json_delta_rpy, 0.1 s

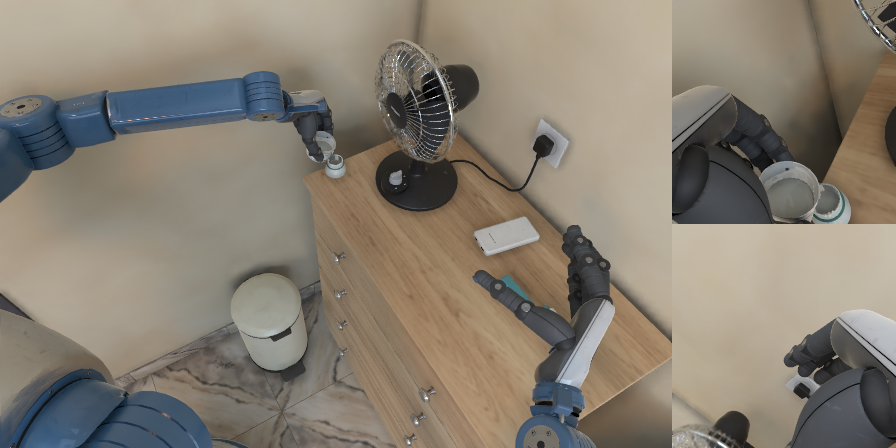R 518 -647 299, 77 63 3, 63 -77 12, 136, tips 21 -15 175, 30 148 177, 6 149 178, -18 150 173, -40 147 146. L 877 -181 97, 2 -24 -97, -100 -9 0, 56, tips 22 -27 177, 30 -104 178, 6 -105 178, -17 -99 173, -39 -101 155. Camera 47 -492 950, 56 19 -80, 28 -96 -3

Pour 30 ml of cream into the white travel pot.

{"left": {"grip": 0.30}}
